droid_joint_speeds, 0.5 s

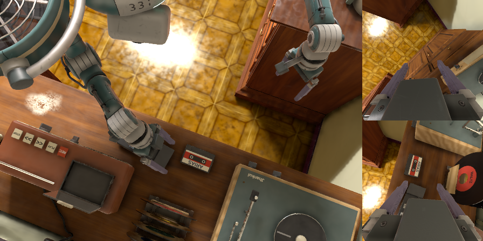R joints 16 -1 -9 94 14 -84 -43, 416 -93 901, 39 28 -88, 77 -61 15, 80. L joints 52 55 -52 85 71 -88 117, 386 305 972, 9 -8 -99, 99 8 9, 80. Torso joints 652. Camera 539 -103 1862, -20 9 -97, 42 91 0

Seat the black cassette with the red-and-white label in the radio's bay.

[0.11, -0.23, 0.01, -0.74, -0.05, 0.58, 0.18, 0.00, 0.00, 0.00, 0.00, 0.00, 0.00, 0.00, 0.00, 0.00, 0.000]
